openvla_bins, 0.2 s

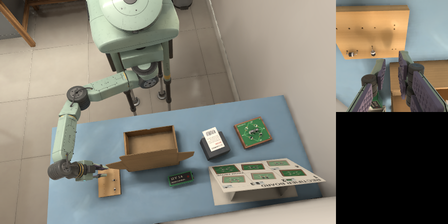R -317 290 1146, 45 25 86, -14 -93 34, 20. Base. Camera 1265, -2 -40 -92

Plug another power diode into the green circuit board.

147 146 127 136 123 126 42 128 128 128
